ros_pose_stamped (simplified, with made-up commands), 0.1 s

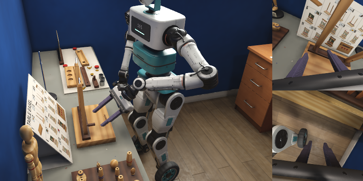R 71 -340 486, 0 0 -100, 0 -100 0, 42. L 536 283 931, 72 -24 -65, 9 -90 44, 71. Base. Camera 913 1221 1728, -44 -72 -54, -86 51 3
right_pose: {position: {x: 0.0706, y: -0.3403, z: 0.4864}, orientation: {x: -1.000, y: -0.001, z: 0.001, w: 0.001}}
right_gripper: {position: 0.0424}
left_pose: {position: {x: 0.5363, y: 0.2833, z: 0.9310}, orientation: {x: 0.899, y: 0.129, z: 0.374, w: 0.188}}
left_gripper: {position: 0.0712}
base: {forward: 0.0000, left: 0.0000, turn_left: 0.000}

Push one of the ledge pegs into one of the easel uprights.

right_pose: {position: {x: 0.0706, y: -0.3399, z: 0.4863}, orientation: {x: -1.000, y: -0.001, z: 0.001, w: 0.001}}
left_pose: {position: {x: 0.5429, y: 0.2790, z: 0.9377}, orientation: {x: 0.904, y: 0.196, z: 0.346, w: 0.158}}
